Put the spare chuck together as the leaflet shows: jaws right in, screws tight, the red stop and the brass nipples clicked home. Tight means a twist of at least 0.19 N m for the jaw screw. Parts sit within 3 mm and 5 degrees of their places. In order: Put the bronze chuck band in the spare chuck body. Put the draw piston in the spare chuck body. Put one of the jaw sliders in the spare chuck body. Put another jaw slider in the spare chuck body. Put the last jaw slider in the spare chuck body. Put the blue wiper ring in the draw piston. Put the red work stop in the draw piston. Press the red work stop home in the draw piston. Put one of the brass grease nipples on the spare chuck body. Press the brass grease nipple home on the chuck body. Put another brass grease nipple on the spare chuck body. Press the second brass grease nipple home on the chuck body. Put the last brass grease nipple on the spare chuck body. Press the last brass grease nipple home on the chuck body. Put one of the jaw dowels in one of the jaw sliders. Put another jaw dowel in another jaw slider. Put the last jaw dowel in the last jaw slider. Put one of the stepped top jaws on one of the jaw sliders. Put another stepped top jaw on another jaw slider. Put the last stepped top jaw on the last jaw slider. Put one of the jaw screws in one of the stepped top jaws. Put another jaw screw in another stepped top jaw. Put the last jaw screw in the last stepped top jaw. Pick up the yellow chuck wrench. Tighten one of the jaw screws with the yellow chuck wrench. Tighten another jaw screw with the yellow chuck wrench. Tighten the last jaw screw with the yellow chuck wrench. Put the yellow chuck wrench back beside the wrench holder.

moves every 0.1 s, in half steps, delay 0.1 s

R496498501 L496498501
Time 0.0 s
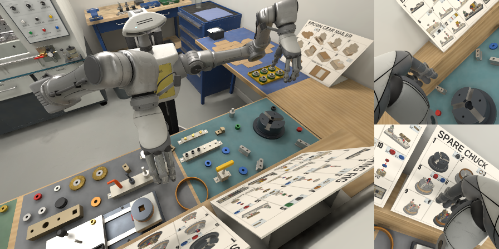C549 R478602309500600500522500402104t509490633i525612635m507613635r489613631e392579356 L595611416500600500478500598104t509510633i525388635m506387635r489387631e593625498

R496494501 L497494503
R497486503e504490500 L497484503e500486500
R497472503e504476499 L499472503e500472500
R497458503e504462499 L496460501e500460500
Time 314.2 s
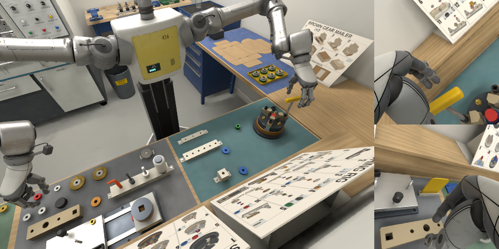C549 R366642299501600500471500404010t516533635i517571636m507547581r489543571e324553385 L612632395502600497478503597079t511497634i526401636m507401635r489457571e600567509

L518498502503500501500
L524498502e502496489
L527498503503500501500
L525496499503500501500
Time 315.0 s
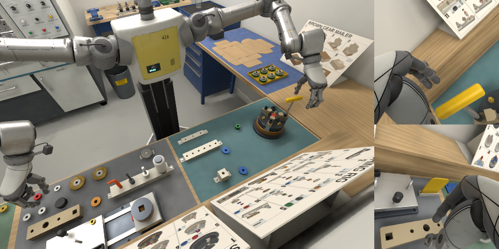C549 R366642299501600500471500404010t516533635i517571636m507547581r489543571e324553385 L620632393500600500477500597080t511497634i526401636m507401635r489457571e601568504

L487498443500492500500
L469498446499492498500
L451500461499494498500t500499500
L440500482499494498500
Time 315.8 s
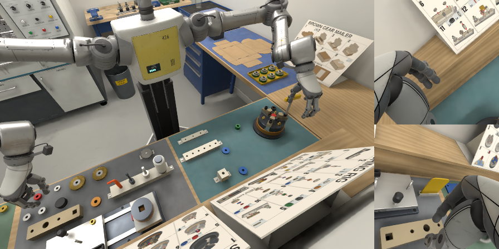C549 R366643299501600500471500404010t516533635i517571636m507547581r489543571e324553385 L608632380501600500468500595078t511496634i526401636m507401635r489457571e603574495

L520500557501494502500t500501499
L541500546501492502500t500502499
L559500525501492502500
L566500505500494500500
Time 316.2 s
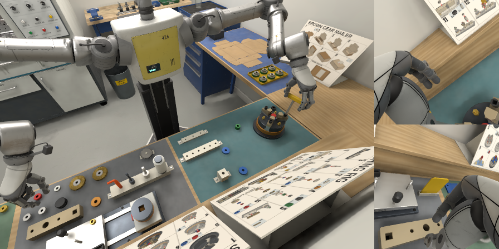C549 R365642299501600500471500404010t516533635i517571636m507547581r489543571e324553385 L609632392501600500463500593078t511495633i526401636m507401635r489457571e601570504

L562498478500494500500
L552498461500492500500e512522453
L531498446500492500500t500501501e513526439
L507498440499492498500t500500501e511526434
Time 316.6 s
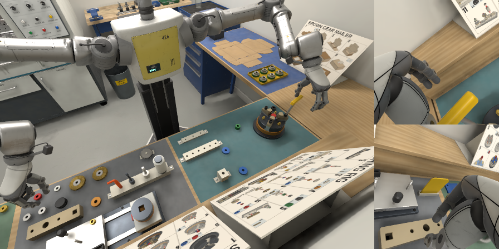C549 R366642299501600500471500404010t516533635i517571636m507547581r489543571e324553385 L621633390500600500459500591080t511497633i526401636m507401635r489457571e602572500

L479500446499492498500
L460498457499492498500
L445498478499494498500t500498500
L438498500499494498500
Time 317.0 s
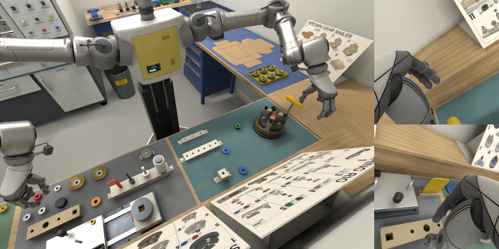C549 R366643299501600500471500404010t516533635i517571636m507547581r489543571e324553385 L620633377500600501453499588081t511498634i526401636m507401635r489457571e604576489

L444500528499492498500t500498500
L458500548500492500500
L483500562500494500500
L506498566501494502500
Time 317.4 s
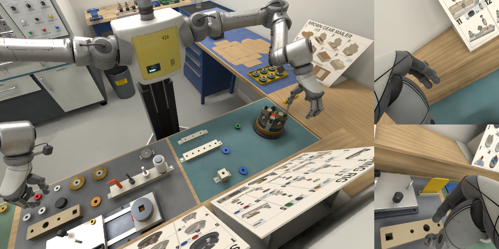C549 R366643299501600500471500404010t516533635i517571636m507547581r489543571e324553385 L609633381501600500449500586078t511495634i526401636m507401635r489457571e604576492

L529500560501492502500t500501500
L548500546501492502500t500502500
L562500521500494500500
L566500498500494500500
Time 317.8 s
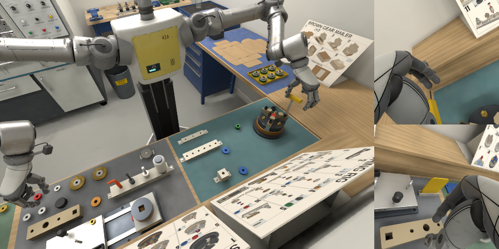C549 R365642299501600500471500404010t516533635i517571636m507547581r489543571e324553385 L612633391501600500445500583078t511495634i526401636m507401635r489457571e602571503

L557500474500494500500
L541498456500492500500
L517498444499492498500e511522438
L495498442499492498500e509522439
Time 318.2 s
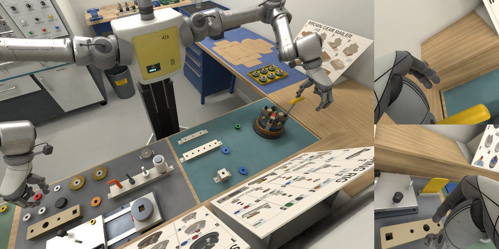C549 R366642299501600500471500404010t516533635i517571636m507547581r489543571e324553385 L625633388500600500441500580080t511498634i526401636m507401635r489457571e603574498

L471498451499492498500
L451498467499494498500
L441498490499494498500t500499500
L439498513500492500500t500499500
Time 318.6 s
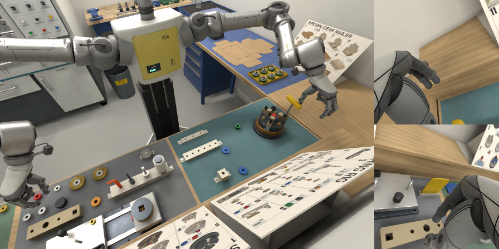C549 R366643299501600500471500404010t516533635i517571636m507547581r489543571e324553385 L621633378500600500436500577080t511498634i526401636m507401635r489457571e604578488

L450500538500492500500t500499500
L468500555500494500500
L493500565500494500500
L514500565501492502500
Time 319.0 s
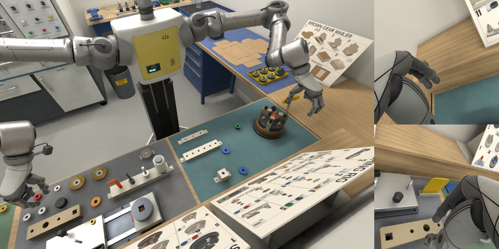C549 R366643299501600500471500404010t516533635i517571636m507547581r489543571e324553385 L611633383501600500433501574078t511496634i526401636m507401635r489457571e604577492

L540500553501492502500t500501499
L555500537501494502500
L564500512500494500500t500502500
L564498488500492500500
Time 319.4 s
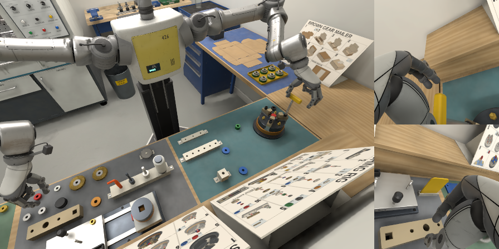C549 R365642299501600500471500404010t516533635i517571636m507547581r489543571e324553385 L617633394500600500429500570079t511496633i526401636m507401635r489457571e602572501

L548498464500492500500e509516456
L533498451500492500500t500499500
L506498444499494498500
L483500444499494498500t500498500
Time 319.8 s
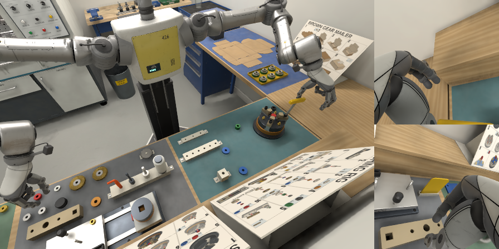C549 R366642299501600500471500404010t516533635i517571636m507547581r489543571e324553385 L627633388500600500425499566081t511499634i526401636m507401635r489457571e603575495

L458498458499492498500t500498500
L444498476499492498500t500498500
L439498504499492498500t500498500
L443500526500494500500
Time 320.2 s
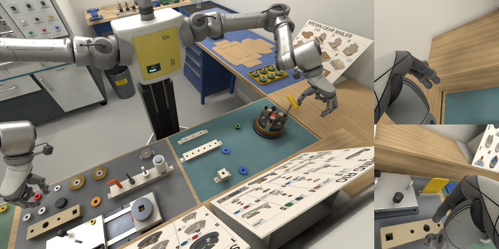C549 R366643299501600500471500404010t516533635i517571636m507547581r489543571e324553385 L621633379500600500422500562079t511496634i526401636m507401635r489457571e604579485

L458500548500494500500
L479500562500492500500t500501500
L503500565501492502500
L524500562501494502500t500502500
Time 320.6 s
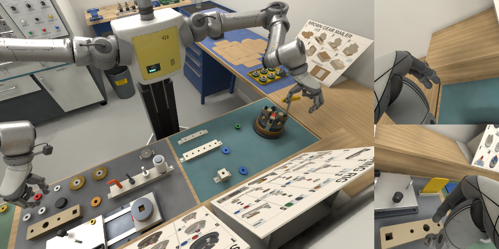C549 R365643299501600500471500404010t516533635i517571636m507547581r489543571e324553385 L612633386501600500419501558078t511495634i526401636m507401635r489457571e604578491

L541498546501494502500
L548500531501494502500
L545500513t500501501
L534500504502496499500t500501501
